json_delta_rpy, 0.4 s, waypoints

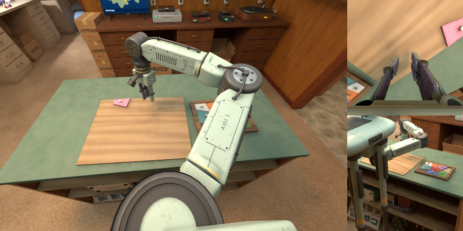R 730 73 89, 0 -1 -100, 68 73 -1, 31. Base. Head -5 51. Camera 232 -7 543, 63 -6 -78, -9 -100 0

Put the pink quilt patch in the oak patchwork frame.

{"arm": {"position": {"x": 48.6, "y": 163.6, "z": -4.4}, "rotation": {"roll": 0.5, "pitch": -0.4, "yaw": -7.9}}}
